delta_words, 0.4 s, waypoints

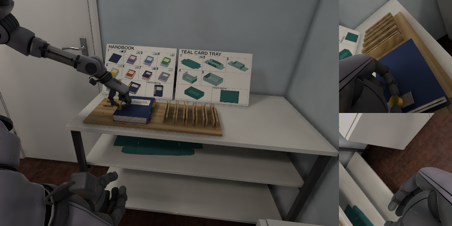R -88 307 265, 15 23 96, 33 91 -27, 16, tips 15 31 124, 22 62 125, 5 62 125, -12 63 122, -31 63 109. L -207 437 837, 0 100 1, -100 0 -7, 5, tips 15 -31 108, 22 -58 109, 5 -45 62, -12 -43 56, -28 -40 51. Base. Camera 491, 2 48 88, 100 -5 0

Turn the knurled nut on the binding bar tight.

R right 0 open 1t500500500i500501500m500500501r500500500l500500500 L right 2 near 2 tipnear 1 cw 45 close 5t502488495i499509495m500500500r500500500l500500500 B500500500
